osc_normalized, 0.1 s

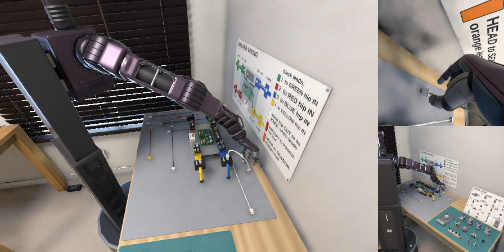R 340 -596 49, -42 -21 -89, 33 -94 6, 13, tips 12 21 104, 13 58 105, 5 37 62, -8 34 56, -18 33 50. Base. Camera -194 -746 646, 59 54 -60, 63 -77 -8

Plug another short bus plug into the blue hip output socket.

[-0.013, -0.005, -0.026, 0.004, -0.006, 0.000, 0.67, 0.000, 0.000, 0.000, 0.000, 0.000, 0.000, 0.000, 0.000, 0.000, 0.000, 0.000, 0.000, 0.000, 0.000, 0.000, 0.000, 0.000, 0.000]
